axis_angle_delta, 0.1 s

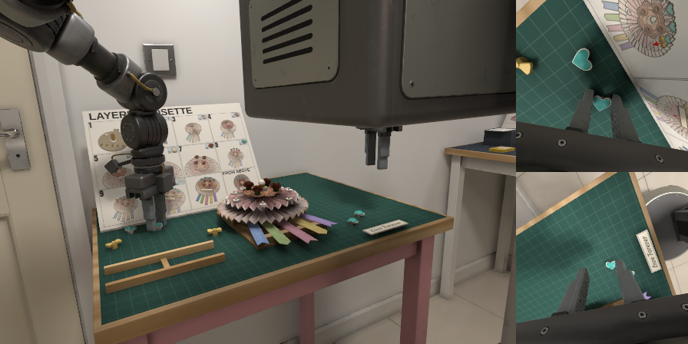R 378 -246 122, 0 0 -100, -97 23 0, 38. L 556 226 15, 0 0 -100, 70 -71 0, 24. Base. Camera -167 301 279, 89 -41 -22, -43 -90 -5

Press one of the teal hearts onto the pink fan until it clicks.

right position: 0.0 0.0 0.0
left position: 0.0 0.0 0.0; rotation: -0.15 -0.87 0.47 0.1; gripper: 1.4
base: 0.0 0.0 0.0
